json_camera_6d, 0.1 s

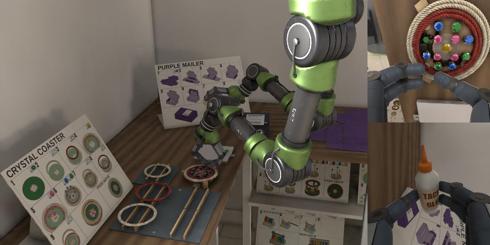R 106 -84 1828, -97 24 11, -26 -88 -40, 26, tips 0 -22 145, 12 21 146, -12 21 146. L 95 152 1547, 14 94 33, -88 -3 47, 13, tips 0 16 131, 12 -14 131, -12 -14 131. Base. Camera 1546, -5 -93 -38
{"right": {"position": [0.106, -0.084, 1.828], "rotation": [0.005, 0.417, -0.909, -0.262, -0.877, -0.404], "gripper": 0.026, "thumb": [0.000, -0.022, 0.145], "index": [0.012, 0.021, 0.146], "middle": [-0.012, 0.021, 0.146]}, "left": {"position": [0.095, 0.152, 1.547], "rotation": [-0.448, 0.352, -0.822, -0.883, -0.031, 0.468], "gripper": 0.013, "thumb": [0.000, 0.016, 0.131], "index": [0.012, -0.014, 0.131], "middle": [-0.012, -0.014, 0.131]}, "base": [0.000, 0.000, 0.000]}

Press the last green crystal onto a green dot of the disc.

{"right": {"position": [0.107, -0.085, 1.829], "rotation": [0.005, 0.418, -0.909, -0.261, -0.877, -0.404], "gripper": 0.011, "thumb": [0.000, -0.014, 0.143], "index": [0.012, 0.016, 0.145], "middle": [-0.012, 0.014, 0.144]}, "left": {"position": [0.122, 0.123, 1.597], "rotation": [-0.447, 0.355, -0.821, -0.888, -0.064, 0.456], "gripper": 0.012, "thumb": [0.000, 0.016, 0.129], "index": [0.012, -0.014, 0.130], "middle": [-0.012, -0.013, 0.131]}, "base": [0.000, 0.000, 0.000]}
